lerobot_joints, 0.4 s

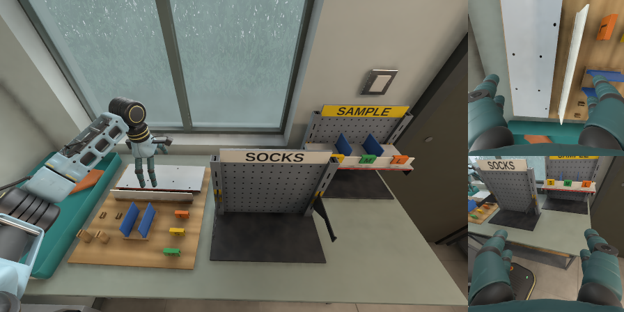R joints -44 1 96 138 -59 100 -140, 182 -401 267, 79 39 -48, 42 -90 -5, 112, tips 19 -66 131, 19 66 131, -19 66 131, -19 -66 131. L joints 47 51 -36 83 63 -102 29, 521 369 126, 2 -3 -100, -98 -21 -1, 112, tips 19 75 125, 19 -76 125, -19 -76 125, -19 76 125. Torso joints 808. Base. Head 11 44. Camera 132 16 613, 71 14 -69, 19 -98 0
{"right_j1.pos": -43.9, "right_j2.pos": 1.2, "right_j3.pos": 96.4, "right_j4.pos": 138.2, "right_j5.pos": -59.2, "right_j6.pos": 99.6, "right_j7.pos": -140.2, "right_grip.pos": 100, "right_thumb_x.pos": 18.6, "right_thumb_y.pos": -65.9, "right_thumb_z.pos": 131.2, "right_index_x.pos": 18.6, "right_index_y.pos": 65.7, "right_index_z.pos": 131.2, "right_middle_x.pos": -18.6, "right_middle_y.pos": 65.7, "right_middle_z.pos": 131.2, "right_ring_x.pos": -18.6, "right_ring_y.pos": -65.7, "right_ring_z.pos": 131.2, "left_j1.pos": 47.3, "left_j2.pos": 50.7, "left_j3.pos": -35.7, "left_j4.pos": 83.4, "left_j5.pos": 63.2, "left_j6.pos": -102.1, "left_j7.pos": 28.9, "left_grip.pos": 100, "left_thumb_x.pos": 18.8, "left_thumb_y.pos": 75.2, "left_thumb_z.pos": 125.4, "left_index_x.pos": 18.6, "left_index_y.pos": -75.5, "left_index_z.pos": 125.4, "left_middle_x.pos": -18.6, "left_middle_y.pos": -75.7, "left_middle_z.pos": 125.2, "left_ring_x.pos": -18.6, "left_ring_y.pos": 75.6, "left_ring_z.pos": 125.2, "t1.pos": 808.4, "forward.pos": 0.0, "left.pos": 0.0, "turn_left.pos": 0.0, "pan.pos": 10.9, "tilt.pos": 43.9}

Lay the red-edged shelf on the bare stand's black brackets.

{"right_j1.pos": -43.9, "right_j2.pos": 1.1, "right_j3.pos": 96.5, "right_j4.pos": 138.1, "right_j5.pos": -59.1, "right_j6.pos": 99.7, "right_j7.pos": -140.3, "right_grip.pos": 100, "right_thumb_x.pos": 18.6, "right_thumb_y.pos": -65.8, "right_thumb_z.pos": 131.2, "right_index_x.pos": 18.6, "right_index_y.pos": 65.7, "right_index_z.pos": 131.2, "right_middle_x.pos": -18.6, "right_middle_y.pos": 65.7, "right_middle_z.pos": 131.2, "right_ring_x.pos": -18.6, "right_ring_y.pos": -65.7, "right_ring_z.pos": 131.2, "left_j1.pos": 52.9, "left_j2.pos": 42.7, "left_j3.pos": -40.8, "left_j4.pos": 64.1, "left_j5.pos": 56.8, "left_j6.pos": -96.0, "left_j7.pos": 16.4, "left_grip.pos": 100, "left_thumb_x.pos": 18.8, "left_thumb_y.pos": 75.3, "left_thumb_z.pos": 125.9, "left_index_x.pos": 18.6, "left_index_y.pos": -75.4, "left_index_z.pos": 125.6, "left_middle_x.pos": -18.6, "left_middle_y.pos": -75.3, "left_middle_z.pos": 125.4, "left_ring_x.pos": -18.6, "left_ring_y.pos": 75.3, "left_ring_z.pos": 125.4, "t1.pos": 808.4, "forward.pos": -0.1, "left.pos": -0.2, "turn_left.pos": 0.0, "pan.pos": 10.9, "tilt.pos": 43.9}
